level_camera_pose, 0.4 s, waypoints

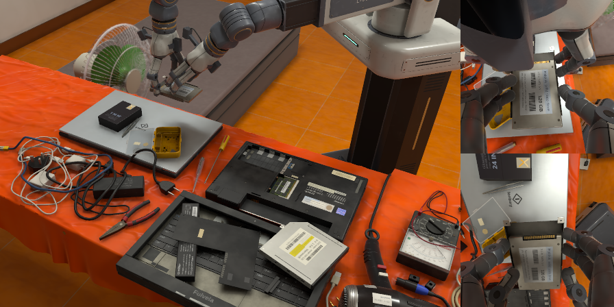R -152 626 1105, -2 100 0, 49 1 87, 67, tips 0 -45 145, 12 39 147, -12 39 147. L -112 611 1087, -56 78 28, 56 11 82, 55, tips 0 36 145, 12 -35 147, -12 -37 146. Camera 1497, 1 61 79, 100 -2 0
R462657526498600500549501587067t500500500i500500500m500500500 L472653522444578528556511582055t500500500i500500500m500500500

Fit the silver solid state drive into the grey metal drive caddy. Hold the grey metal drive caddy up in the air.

R462656526499600500549501587052t500530495i500478496m500477496 L473652521444578528556511582062t500504500i500495500m500498500
